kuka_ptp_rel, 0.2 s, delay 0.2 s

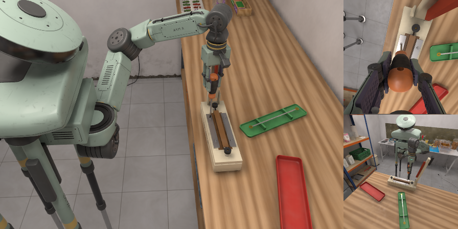R joints -82 114 64 95 -119 -111 -131, 616 205 239, 0 -1 -100, 96 28 0, 31. Torso joints 602. Base. Camera 443 -657 889, 2 73 -68, 100 -4 -1

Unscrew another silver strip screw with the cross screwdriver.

PTP_REL {A1 1.34, A2 -1.13, A3 -0.88, A4 -0.73, A5 1.10, A6 -1.35, A7 14.11}
GRIP(21.7)
SET_torso({t1 2.4})
